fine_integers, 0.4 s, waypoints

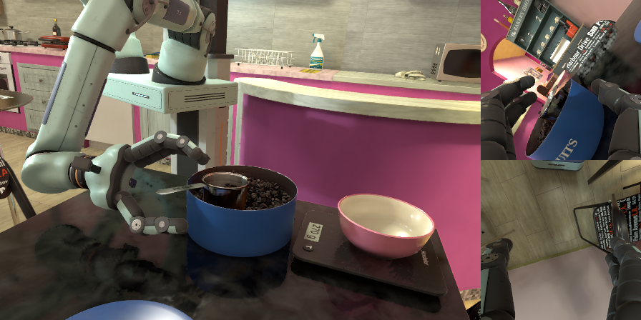R 659 62 977, 0 0 -100, 0 100 0, 152, tips 0 -92 177, 15 90 178, -15 90 178. L 453 682 854, -38 92 6, 54 28 -79, 91, tips 0 62 177, 15 -52 178, -15 -53 179. Camera 760 1061 1074, -71 -62 -33, -67 74 6
65877,6208,97720,8,31410,-8,15230,0,-9177,17671,1517,9017,17821,-1517,9017,17821,45272,68233,85368,-13070,-7583,-2083,9146,0,6177,17704,1517,-5152,17830,-1517,-5287,17854

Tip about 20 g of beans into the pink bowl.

65883,6197,97719,10,31407,-5,15230,0,-9174,17672,1517,9012,17824,-1517,9012,17824,45355,68377,85538,-13756,-6037,-2077,6150,0,4795,17705,1517,-3232,17834,-1517,-3452,17857
